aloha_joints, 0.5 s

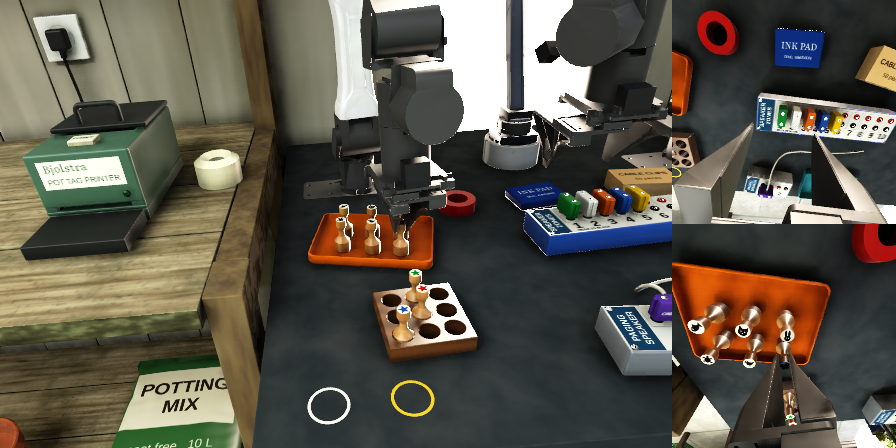R joints 9 -4 124 54 89 3, 284 -262 50, 11 3 -99, -10 100 2, 13. L joints 52 35 58 88 90 52, 268 -28 121, -2 2 -100, 1 100 2, 75. Camera 808 -351 369, -86 1 -51, 5 100 -7
[0.916, 0.616, 1.019, 1.533, 1.570, 0.902, 1.00, 0.149, -0.070, 2.164, 0.936, 1.557, 0.055, 0.17]

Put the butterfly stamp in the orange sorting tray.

[0.916, 0.616, 1.019, 1.533, 1.570, 0.902, 1.00, 0.148, -0.070, 2.164, 0.930, 1.557, 0.055, 0.42]
